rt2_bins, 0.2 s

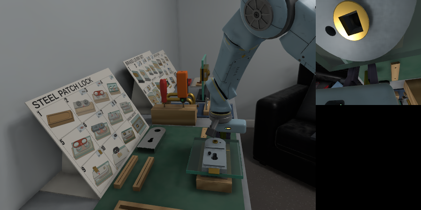R 564 -173 14, 0 0 -100, 90 44 0, 19. Base. Camera 231 416 403, 68 -65 -34, -71 -70 -8

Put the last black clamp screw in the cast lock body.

0 130 128 136 128 128 128 255 128 128 128
